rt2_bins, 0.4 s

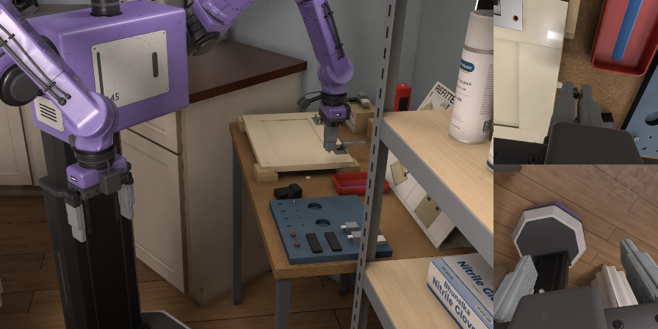R 341 -250 981, 0 0 -100, -1 -100 0, 94. L 333 491 889, 0 -1 -100, 77 -64 1, 8. Base. Camera 1145 -757 1548, -60 67 -44, 74 67 1

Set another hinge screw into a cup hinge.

0 128 128 128 128 128 128 0 113 181 113 128 128 128 241 128 128 128
